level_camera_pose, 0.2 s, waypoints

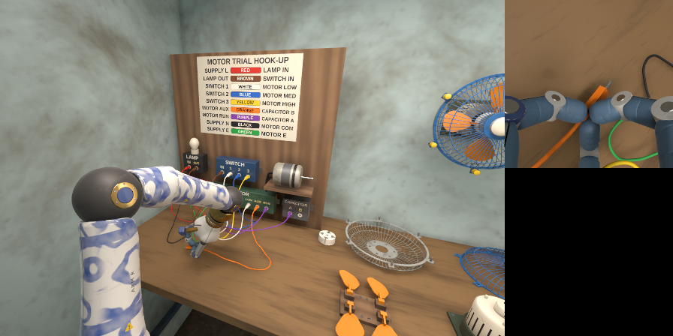R -188 504 625, -52 83 20, -7 -27 96, 5, tips 0 -11 132, 8 5 131, -9 6 132. Base. Camera 547, 1 33 94, 100 -2 0
R453626406448583520493473596005t500500500i500500500m500500500 B500500500

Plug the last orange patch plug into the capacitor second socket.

R453626406448583520493473596001t500502499i499500500m502498498
